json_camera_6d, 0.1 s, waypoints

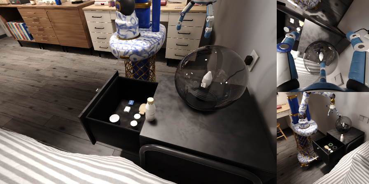R 245 -264 563, 5 75 65, 92 22 -31, 135, tips 0 -76 147, 65 38 147, -65 38 147. Camera 668, -5 -75 -66
{"arm": {"position": [0.245, -0.264, 0.563], "rotation": [0.379, -0.619, 0.687, 0.924, 0.217, -0.315], "gripper": 0.135, "thumb": [0.000, -0.076, 0.147], "index": [0.065, 0.038, 0.147], "middle": [-0.065, 0.038, 0.147]}}

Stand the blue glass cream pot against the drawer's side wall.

{"arm": {"position": [0.231, -0.265, 0.562], "rotation": [0.451, -0.590, 0.670, 0.892, 0.267, -0.365], "gripper": 0.123, "thumb": [0.000, -0.070, 0.147], "index": [0.060, 0.034, 0.147], "middle": [-0.060, 0.034, 0.147]}}
